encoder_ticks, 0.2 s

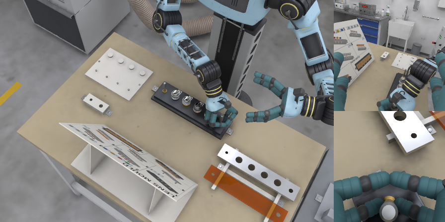R joints 28 -8 -64 82 21 -60 90, 399 236 43, 28 60 -75, 91 -41 1, 0, tips 19 -6 109, 19 7 109, -19 12 110, -19 -14 109. L joints -4 36 36 112 -60 90 -137, 405 297 319, 35 -93 -13, -92 -36 14, 112, tips 19 66 131, 19 -66 131, -19 -66 131, -19 66 131. Torso joints 776. Base. Camera 992 407 1201, -39 -29 -87, -60 80 1
2365,1951,1323,2983,2282,1360,3077,0,19,-6,109,19,7,109,-19,12,110,-19,-14,109,2008,2461,2458,3317,1367,3077,491,112,19,66,131,19,-66,131,-19,-66,131,-19,66,131,776,0,0,2048

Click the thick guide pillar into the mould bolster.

2362,1951,1322,2966,2282,1375,3072,0,19,-5,108,19,6,107,-19,8,107,-19,-10,107,2010,2462,2456,3314,1367,3078,490,112,19,66,131,19,-66,131,-19,-66,131,-19,66,131,776,0,0,2048
